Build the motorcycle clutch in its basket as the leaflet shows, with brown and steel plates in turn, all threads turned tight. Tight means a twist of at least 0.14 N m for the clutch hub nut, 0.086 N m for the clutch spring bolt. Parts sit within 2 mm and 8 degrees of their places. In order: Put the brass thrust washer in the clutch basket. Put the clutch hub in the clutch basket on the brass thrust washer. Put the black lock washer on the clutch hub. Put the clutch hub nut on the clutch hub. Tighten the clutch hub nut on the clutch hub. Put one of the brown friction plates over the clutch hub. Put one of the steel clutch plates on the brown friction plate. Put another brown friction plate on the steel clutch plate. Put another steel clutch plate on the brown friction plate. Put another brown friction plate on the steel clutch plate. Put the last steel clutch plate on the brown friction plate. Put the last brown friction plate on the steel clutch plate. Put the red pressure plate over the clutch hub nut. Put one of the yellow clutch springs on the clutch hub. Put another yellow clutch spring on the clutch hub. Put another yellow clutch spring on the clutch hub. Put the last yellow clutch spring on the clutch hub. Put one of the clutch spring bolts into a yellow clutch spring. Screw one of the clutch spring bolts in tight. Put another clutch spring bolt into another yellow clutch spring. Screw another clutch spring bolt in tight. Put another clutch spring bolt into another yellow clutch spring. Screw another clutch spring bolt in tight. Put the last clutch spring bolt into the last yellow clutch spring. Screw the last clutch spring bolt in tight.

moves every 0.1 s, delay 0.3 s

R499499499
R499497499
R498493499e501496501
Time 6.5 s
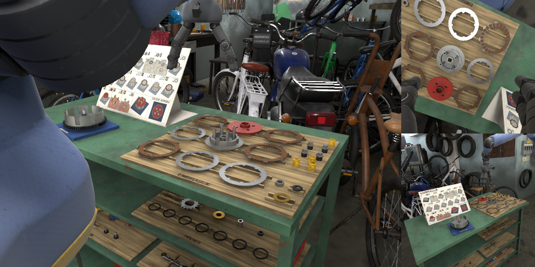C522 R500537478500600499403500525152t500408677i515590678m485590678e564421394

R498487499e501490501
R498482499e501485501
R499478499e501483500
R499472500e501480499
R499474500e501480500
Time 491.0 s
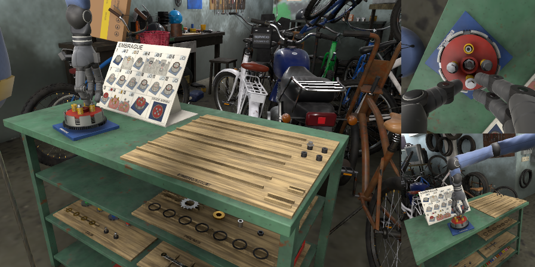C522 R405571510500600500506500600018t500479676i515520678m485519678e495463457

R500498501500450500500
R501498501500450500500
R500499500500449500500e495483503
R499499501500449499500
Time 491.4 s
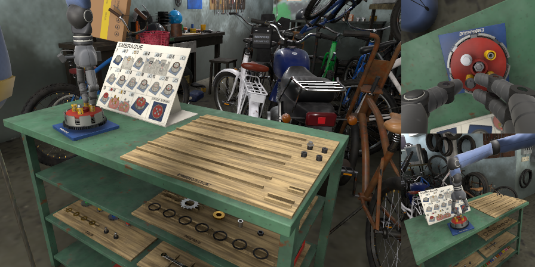C522 R405571510500600500440500580018t500479677i515520678m485519678e495458457

R499498501500450499500
R499499501500450500500
R499498501500449500500e493482502
R499499501500448500500
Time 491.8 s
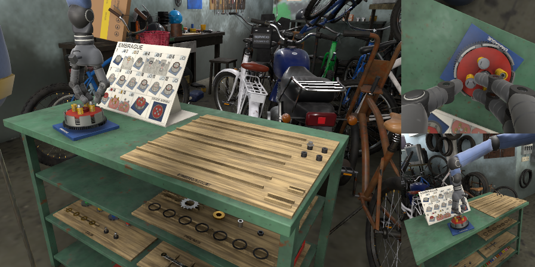C522 R406570511500600500402500519018t500479677i515520678m485519678e493450458

R498498501500448500500
R498498501500447500500e490481502
R497498500501447499500
R497498500501448499500
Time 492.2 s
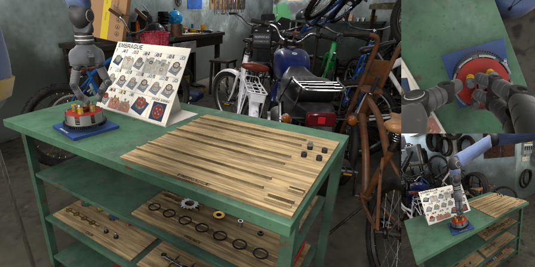C522 R406571512500600500414500448018t500479677i515520678m485519678e490442459

R497499499500448500500e485480502
R498499499500448500500
R497498499500447500500
R497498499500446500500
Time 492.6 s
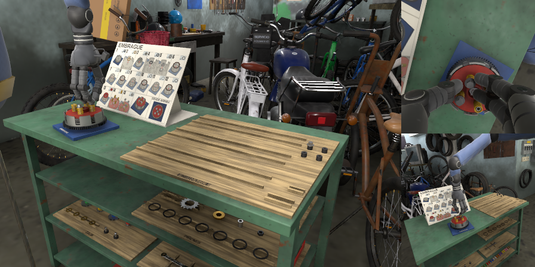C522 R405570512500600500474500403018t500479677i515520678m485519678e486433460

R498498499500445500500e482478500
R498499498500445500500
R497498498500445500500
R498498498500445499500
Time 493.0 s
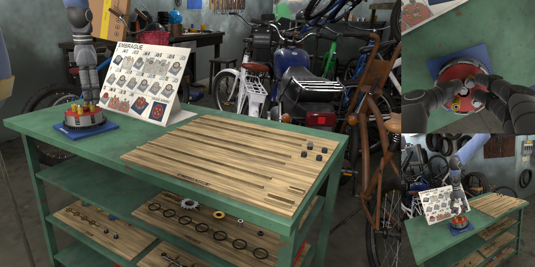C522 R404570512500600500549500413018t500479677i515520678m485519678e480424460

R499499497501445499500e478478498
R499499497500446500500
R499499498500445500500
R500501498500445500500
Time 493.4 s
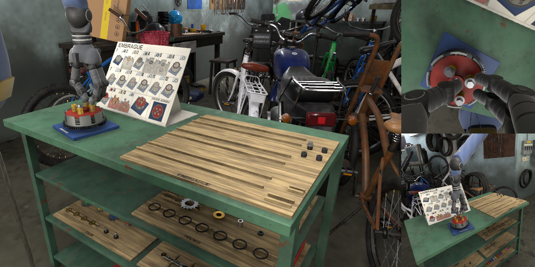C522 R404570512500600500597500475018t500479677i515520678m485519678e471414460

R500502498500446500500e473486498
R500503498500448500500
R500502498500451500500e478491498
R500501498500466500500e490499500
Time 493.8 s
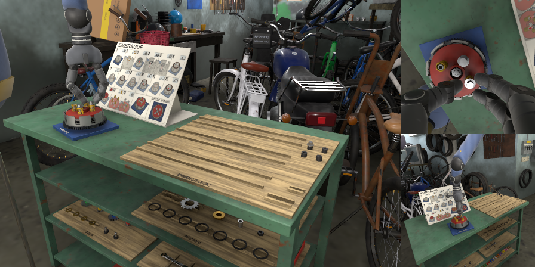C522 R404571511500600500586500552018t500479677i515520678m485519678e462405458

R500500499500485500500
hold
hold
Rt500503500i500498500m500498500
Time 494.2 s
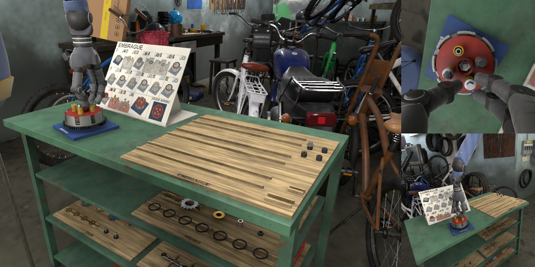C522 R404572510500600500536500593018t500479677i515520678m485519678e453399457

Rt500506500i500495500m500495500
Ri500495500m500495500
Rt500506500i500495500m500495500
Rt500503500i500495500m500495500
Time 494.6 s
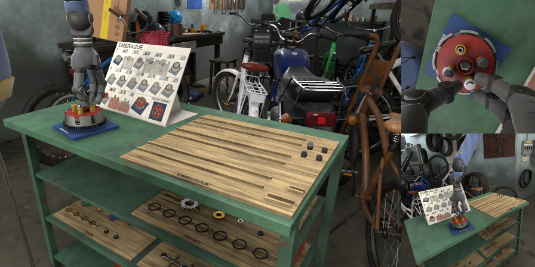C522 R405573510500600500533500594017t500480677i515519678m485519678e453400457

Rt500501500i500495500m500494500
Rt500500499i500500499m500494500
Rt500503499i500498499m500498499
Rt500507498i500496499m500497498
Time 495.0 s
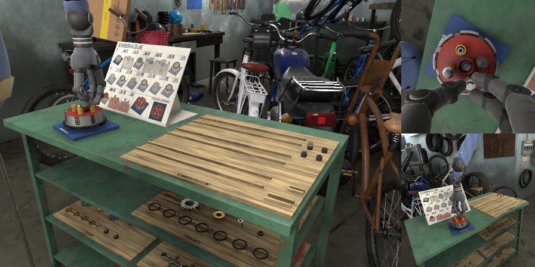C522 R405573510500600500533500594006t500485678i515514678m485514679e453400457

Rt500508497i500495498m500496497
Rm500496498
R498500500500513500500e513513504
R498501500500530500500
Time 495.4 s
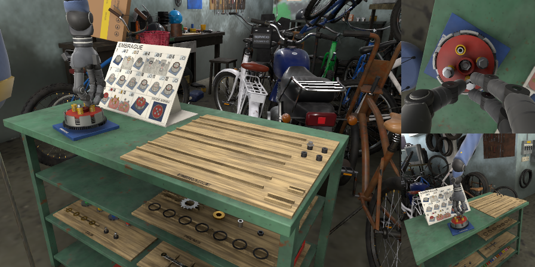C522 R405572510500600500533500594003t500486677i515512678m485511678e453400457

R498501500500544500500i500498500
R498501500500551500500
R498501501500555500500
R498501501500556500500
